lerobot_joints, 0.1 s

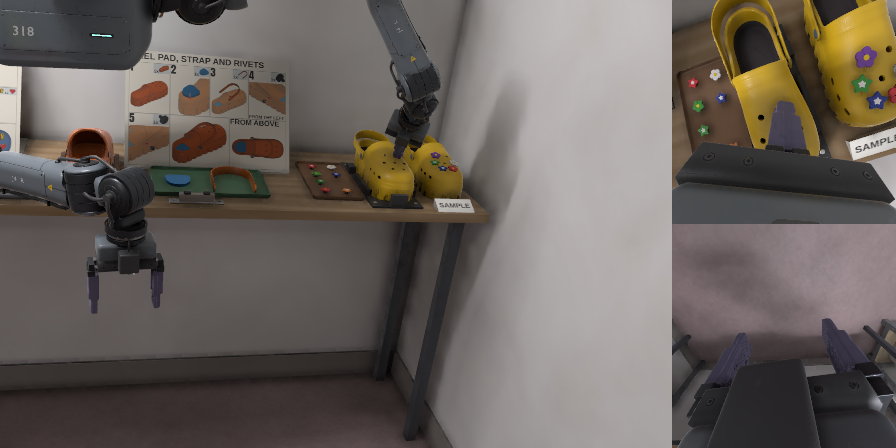R joints 10 -9 -42 88 0 -102 43, 387 78 -16, 0 1 -100, 0 -100 -1, 94. L joints -23 114 -62 84 -42 18 45, -22 804 119, -57 18 -80, 56 80 -22, 0. Torso joints 429. Base. Camera 1502 -79 657, -82 40 -40, 38 92 14
{"right_j1.pos": 9.9, "right_j2.pos": -8.9, "right_j3.pos": -41.6, "right_j4.pos": 88.4, "right_j5.pos": -0.3, "right_j6.pos": -101.7, "right_j7.pos": 42.6, "right_grip.pos": 100, "left_j1.pos": -22.9, "left_j2.pos": 113.8, "left_j3.pos": -61.8, "left_j4.pos": 83.6, "left_j5.pos": -42.2, "left_j6.pos": 17.8, "left_j7.pos": 44.8, "left_grip.pos": 0, "t1.pos": 429.4, "forward.pos": 0.0, "left.pos": 0.0, "turn_left.pos": 0.0}

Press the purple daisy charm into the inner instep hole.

{"right_j1.pos": 9.9, "right_j2.pos": -9.0, "right_j3.pos": -41.6, "right_j4.pos": 88.4, "right_j5.pos": -0.3, "right_j6.pos": -101.7, "right_j7.pos": 42.6, "right_grip.pos": 100, "left_j1.pos": -21.1, "left_j2.pos": 111.8, "left_j3.pos": -64.4, "left_j4.pos": 84.2, "left_j5.pos": -37.9, "left_j6.pos": 18.9, "left_j7.pos": 45.0, "left_grip.pos": 0, "t1.pos": 427.5, "forward.pos": 0.0, "left.pos": 0.0, "turn_left.pos": 0.0}
